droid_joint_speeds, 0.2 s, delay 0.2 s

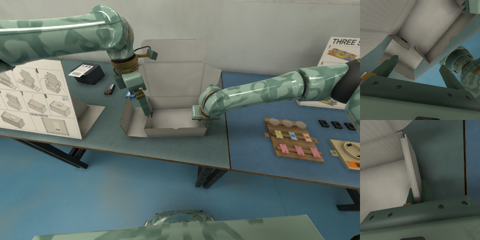R joints 103 32 -112 114 79 -83 118, 523 -126 24, 42 -2 -91, -4 -100 1, 9. L joints 114 31 -98 97 138 -102 31, 505 111 160, -7 -9 -99, -91 -41 10, 108. Torso joints 244. Base. Camera 181 -4 469, 60 -4 -80, -6 -100 0

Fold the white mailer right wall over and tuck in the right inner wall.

[0.07, 0.32, -0.13, 0.33, -0.08, -0.08, 0.23, 1.00, 0.01, 0.02, -0.05, -0.08, 0.07, 0.20, 0.42, 0.02, -0.001, 0.000, 0.000, 0.00]
